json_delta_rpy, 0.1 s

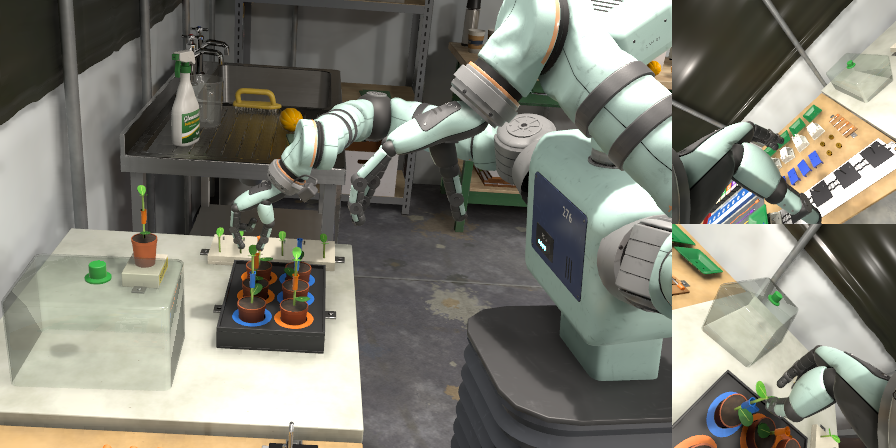R 543 -185 168, 0 0 -100, 98 -19 0, 9, tips 12 24 105, 12 55 106, 6 37 62. L 410 304 433, 0 0 -100, -100 0 0, 81, tips 13 10 103, 18 -89 104, 3 -90 105. Base. Camera 584 955 704, -14 -91 -40, -99 13 7

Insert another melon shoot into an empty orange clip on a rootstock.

{"right": {"position": {"x": 3.1, "y": -17.0, "z": 7.9}, "grip": 0.10}, "left": {"position": {"x": 0.1, "y": 0.4, "z": -0.1}}}
